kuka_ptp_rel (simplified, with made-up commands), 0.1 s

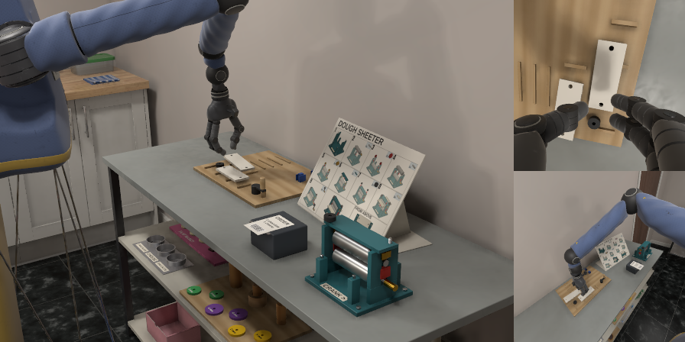R joints 106 8 -119 105 -58 3 -14, 689 117 115, 9 6 -99, -94 -34 -10, 30, tips 0 -27 176, 15 25 179, -15 26 178. Torso joints 749. Base. Camera 195 -2004 812, 26 90 -34, 96 -28 -3

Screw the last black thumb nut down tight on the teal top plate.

PTP_REL {A1 -0.30, A2 -1.95, A3 -0.15, A4 -1.95, A5 -0.12, A6 1.71, A7 -3.68}
GRIP(30.2)
